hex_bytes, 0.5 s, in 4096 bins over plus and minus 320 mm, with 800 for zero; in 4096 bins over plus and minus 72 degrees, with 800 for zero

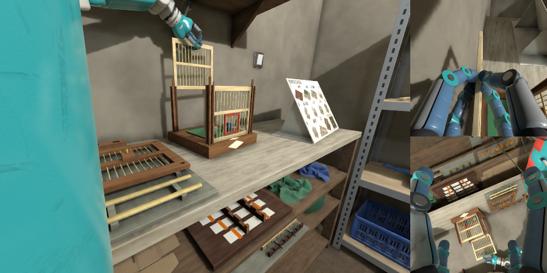R 354 -79 -93, -48 77 42, -71 -62 33, 126, tips 0 -73 123, 72 0 123, 0 72 123, -72 0 123. L -29 -181 763, 62 50 61, 76 -59 -28, 4, tips 0 9 122, 9 0 122, 0 -9 122, -9 0 122. Base. Head 55 16. Camera 217, 0 28 96, 100 0 0

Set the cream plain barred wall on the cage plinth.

8008008008008008000008008008008008008008008008008008008007CB7CB82E7FA8017F9FFF800800800800800800800800800800800800800800800800800
